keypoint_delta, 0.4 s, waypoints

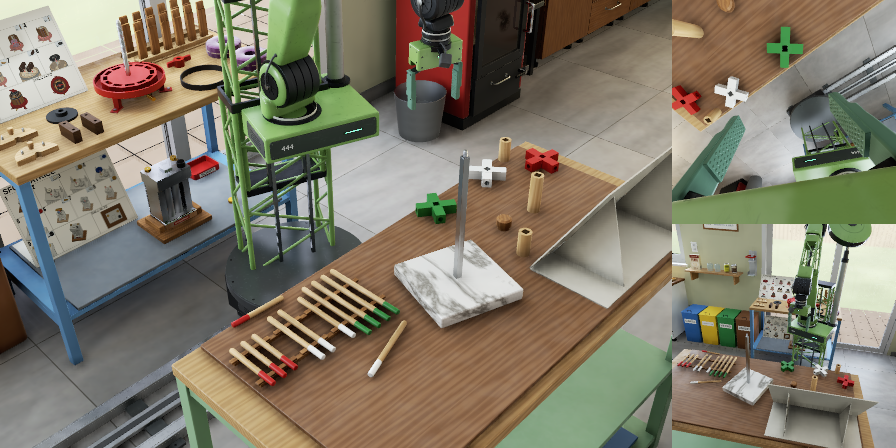R 194 862 1699, 0 100 0, -91 0 -41, 104. Base. Camera 1972, -2 58 81, 100 4 0

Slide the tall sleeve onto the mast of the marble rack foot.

R522518490496491527522507500 B500500500
